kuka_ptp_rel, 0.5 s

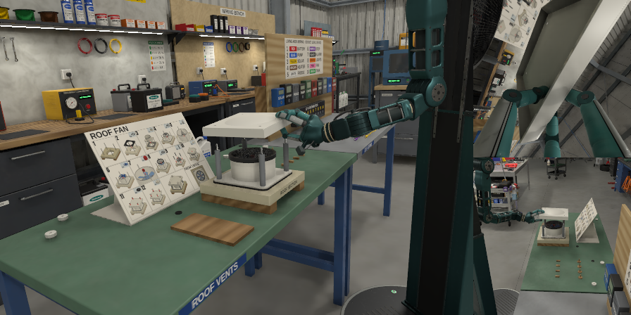R joints -2 -14 96 -73 -50 83, 447 -169 1063, 64 -68 37, -22 30 93, 2, tips 0 -14 150, 6 3 148, -6 3 148. Torso joints 821. Base. Camera 928 851 1233, -30 -92 -26, -94 32 -6

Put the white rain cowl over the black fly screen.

PTP_REL {A1 -2.39, A2 3.23, A3 -11.59, A4 -7.45, A5 -0.90, A6 11.81}
GRIP(2.3)
